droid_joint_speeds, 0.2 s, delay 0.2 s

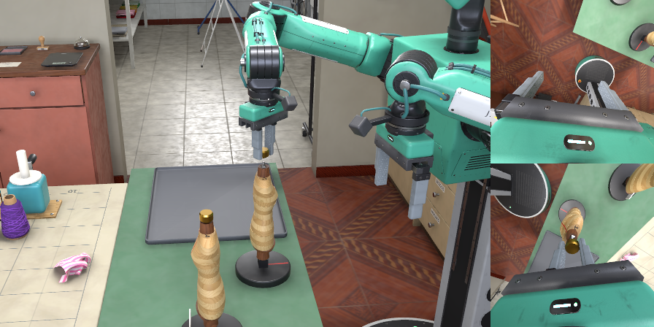R joints 108 13 -95 90 107 -89 -43, 557 38 1155, 0 0 -100, 87 50 0, 26. L joints 151 74 -127 117 113 -103 40, 431 417 1227, 0 0 -100, 0 -100 0, 110. Torso joints 683. Base. Camera 907 1199 1714, -23 -87 -44, -97 26 -1

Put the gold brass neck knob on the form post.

[0.00, 0.00, 0.00, 0.00, 0.00, 0.00, 0.00, 0.92, 0.00, -0.01, 0.00, 0.00, 0.00, 0.00, 0.00, 0.00, -0.001, 0.000, 0.000, 0.00]
